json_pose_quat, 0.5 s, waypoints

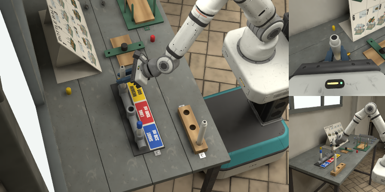R 663 -2 121, 71 -35 -60, -44 -90 1, 21. Base. Camera 937 976 1617, -19 -49 -85, -94 34 1
{"arm": {"position": [0.663, -0.002, 0.121], "rotation": [0.103, 0.873, -0.201, 0.433], "gripper": 0.021}, "base": [0.000, 0.000, 0.000]}

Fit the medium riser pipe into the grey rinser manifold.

{"arm": {"position": [0.663, -0.002, 0.093], "gripper": 0.000}}
